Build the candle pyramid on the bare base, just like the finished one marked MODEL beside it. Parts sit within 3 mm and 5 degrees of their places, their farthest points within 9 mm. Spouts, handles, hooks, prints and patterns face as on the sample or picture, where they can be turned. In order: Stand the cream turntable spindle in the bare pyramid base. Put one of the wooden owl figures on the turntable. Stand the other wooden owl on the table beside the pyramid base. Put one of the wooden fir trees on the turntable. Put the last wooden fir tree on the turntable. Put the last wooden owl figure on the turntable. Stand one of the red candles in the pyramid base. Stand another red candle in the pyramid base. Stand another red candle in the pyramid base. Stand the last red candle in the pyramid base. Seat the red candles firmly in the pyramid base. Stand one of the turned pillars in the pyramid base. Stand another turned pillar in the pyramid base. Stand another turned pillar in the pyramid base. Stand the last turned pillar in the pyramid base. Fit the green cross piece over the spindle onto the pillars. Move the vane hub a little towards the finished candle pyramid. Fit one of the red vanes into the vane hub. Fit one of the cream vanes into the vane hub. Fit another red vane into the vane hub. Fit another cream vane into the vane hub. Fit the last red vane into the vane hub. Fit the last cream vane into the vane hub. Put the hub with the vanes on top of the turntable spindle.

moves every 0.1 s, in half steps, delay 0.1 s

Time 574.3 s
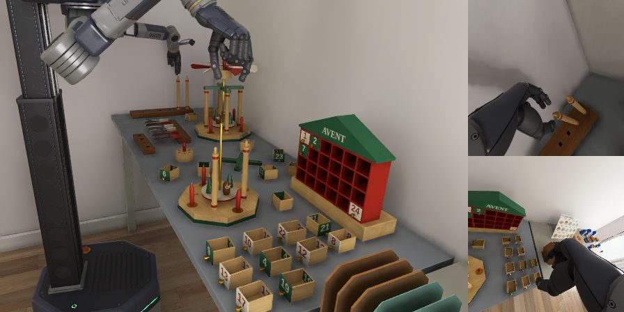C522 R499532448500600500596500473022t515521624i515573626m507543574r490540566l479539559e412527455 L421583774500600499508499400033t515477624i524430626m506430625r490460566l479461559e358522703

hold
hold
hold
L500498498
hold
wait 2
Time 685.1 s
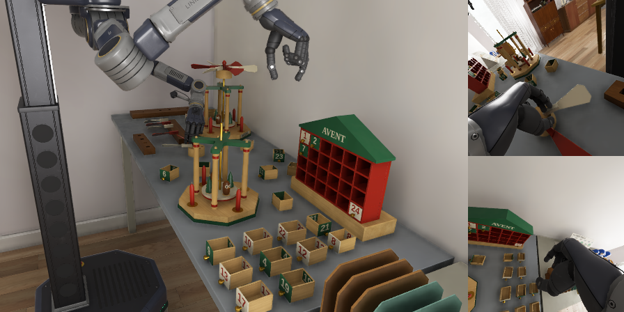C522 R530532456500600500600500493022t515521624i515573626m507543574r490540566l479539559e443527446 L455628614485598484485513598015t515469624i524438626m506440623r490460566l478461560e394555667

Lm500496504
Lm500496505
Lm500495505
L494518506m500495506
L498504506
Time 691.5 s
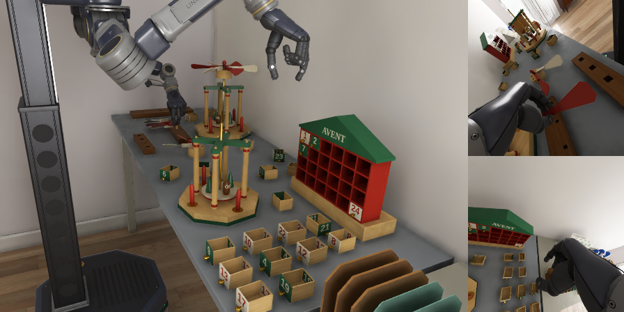C522 R530532457500600500600500493022t515521624i515573626m507543574r490540566l479539559e443527446 L435620656504600502453500588007t515465624i524443625m506442625r490458556l478458551e352545676

L497454464500464494500e458472499
L499454460500464494500e464466501
L500460444500466496500e478472502
L502468424500468498500e494478506
L503480410496476500500
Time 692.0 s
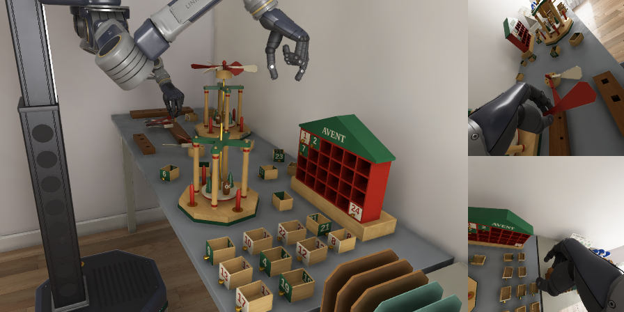C522 R530532457500600500600500493022t515521624i515573626m507543574r490540566l479539559e443527446 L435609644507600505427502569007t515465624i524443625m506442625r490458556l478458551e342538676

L504492402494484500500
L504504400494490502500
L506510400492492501500
L514516403492490501500
L527522412496488504500
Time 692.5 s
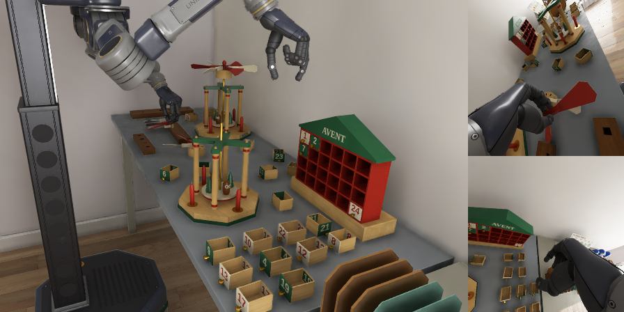C522 R530532457500600500600500493022t515521624i515573626m507543574r490540566l479539559e443527447 L437609619506600501420504560007t515465624i524443625m506442625r490458556l478458551e348546675

L547534433498482504500
L568542457498476502500
L578544480498476502500
L578542498500476502500
L562534509502480502500
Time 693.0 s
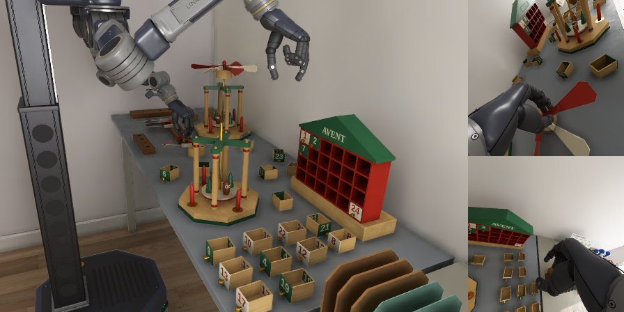C522 R531532457500600500600500493022t515521624i515573626m507543574r490540566l479539559e443527447 L451618603503600498411503544007t515465624i524443625m506442625r490458556l478458551e363570661

L541524509500488500500
L519512508500494498500
hold
hold
hold
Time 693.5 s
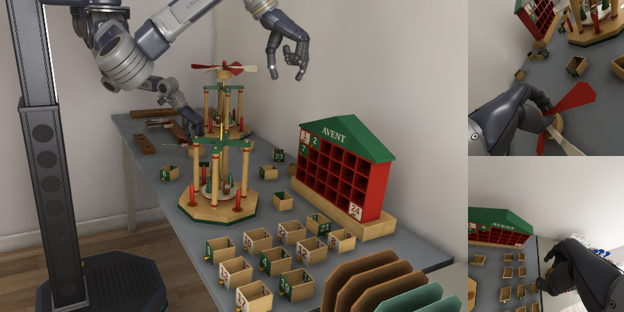C522 R530532457500600500600500493022t515521624i515573626m507543574r490540566l479539559e443527446 L461624604502600499406502535007t515465624i524443625m506442625r490458556l478458551e370575655

hold
hold
L500498502
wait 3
L496500500
L494502500
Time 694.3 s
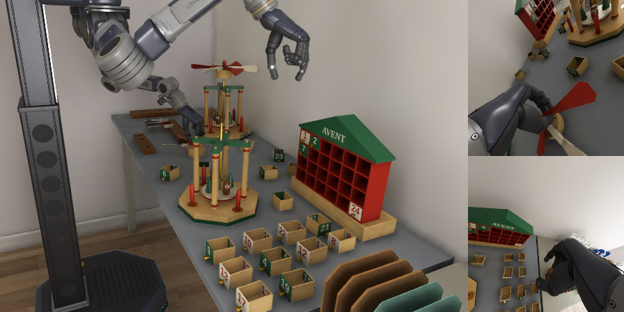C522 R530532457500600500600500493022t515521624i515573626m507543574r490540566l479539559e443527446 L462624604502600499406502535007t515465624i524443625m506442625r490458556l478458551e370575655

L496504500
L498506502502500498500
L498510502
L496510500
L496506500
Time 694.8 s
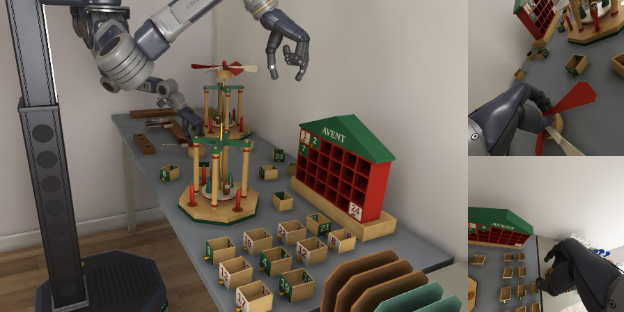C522 R530532457500600500600500493022t515521624i515573626m507543574r490540566l479539559e443527446 L461626604503600500406503535007t515465624i524443625m506442625r490458556l478458551e369575655

hold
hold
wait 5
L496506502498500502500t503479492i497511496m500510495r500499500l500500501
L496512504496500502500t504474489i497514495m499512494
L496514506494498502500t504473488i497514494m499513494
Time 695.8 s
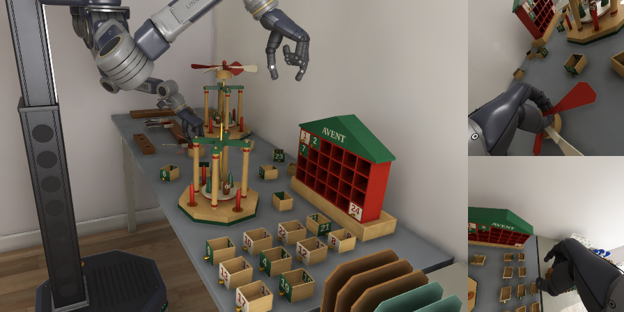C522 R530532457500600500600500493022t515521624i515573626m507543574r490540566l479539559e443527446 L461627604502600499406502535006t515464624i524443625m507443625r490457556l478458551e369575655

L495512508i497515494l501500500
L498508504
L498504502
hold
hold
L496500502500508500500
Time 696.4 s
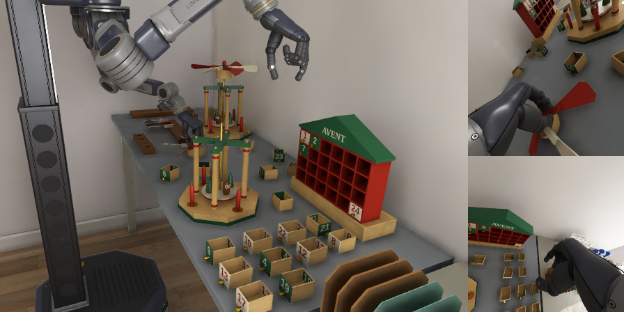C522 R530532457500600500600500493022t515521624i515573626m507543574r490540566l479539559e443527446 L461629604501600496406503534006t515464624i524443626m506443625r490457556l478458551e368575655

L492498503500516500500
L490498503500526500500
L490500503498532500500
L490500505498534500500
L489498507500534500500
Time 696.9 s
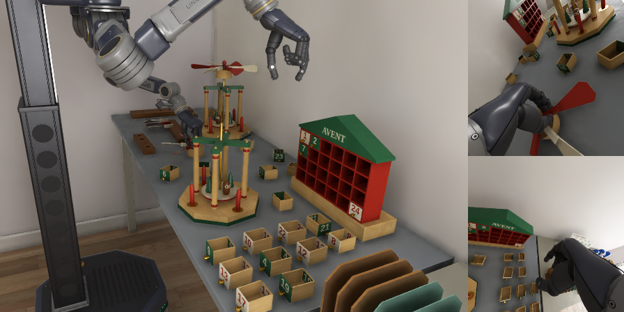C522 R530532457500600500600500493022t515521624i515573626m507543574r490540566l479539559e443527447 L459629605501600496414502550006t515464624i524443626m506443625r490457556l478458551e372569662

L491498507500534500500
L491500507500534500500
L491500507500534500500
L491498509500536500500
L493498510498534500500
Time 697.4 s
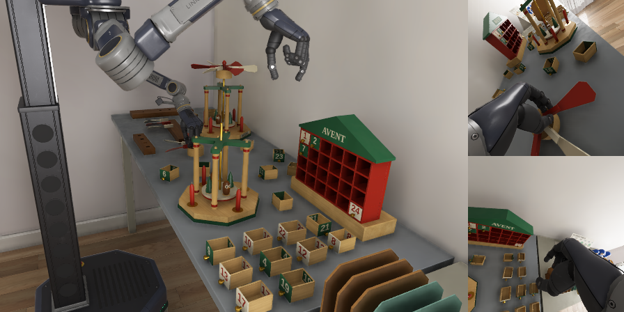C522 R530532457500600500600500493022t515521624i515573626m507543574r490540566l479539559e443527446 L457629607499600497434502575006t515464624i524443626m506443625r490457556l478458551e379559669

L493500508498532500500e518492499
L496500506500526500500
L496500504500518500500t502480492i497512495m500509495
Lt501493498i499504499m500503499
Lt500501500i500499500m500499500
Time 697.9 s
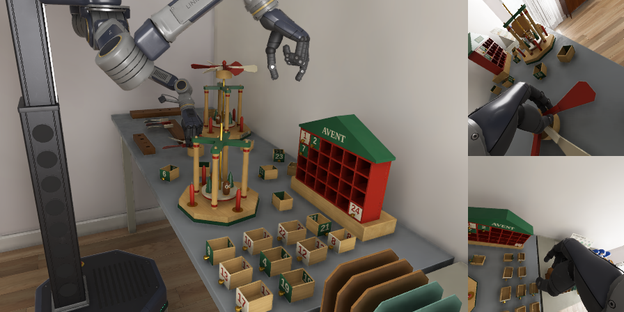C522 R530532457500600500600500493022t515521624i515573626m507543574r490540566l479539559e443527446 L456629608498600496456503590006t515464624i524443626m506443625r490457556l478458551e383557669

Lt500502500i501498500m499498500
Lt500503500i500497500m500497500
Lt500503500i500497500m500497500
hold
L498498502t500501500i500498500r500500503l500500502
